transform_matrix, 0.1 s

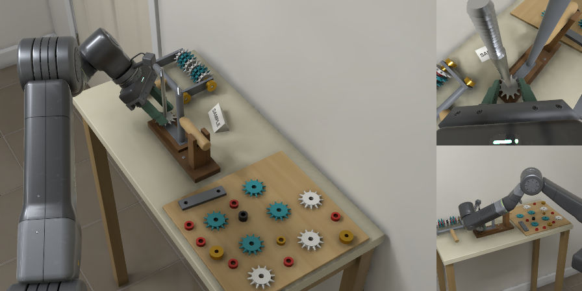R 675 290 53, 26 -58 -78, -91 -41 0, 42. Camera -207 -527 1102, 58 43 -70, 59 -80 0
matrix: 0.316 -0.913 0.259 0.675 -0.708 -0.409 -0.575 0.290 0.631 -0.002 -0.776 0.053; gripper: 0.042

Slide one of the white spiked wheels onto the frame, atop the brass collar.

matrix: 0.316 -0.913 0.258 0.675 -0.709 -0.408 -0.575 0.290 0.631 -0.001 -0.776 0.053; gripper: 0.045
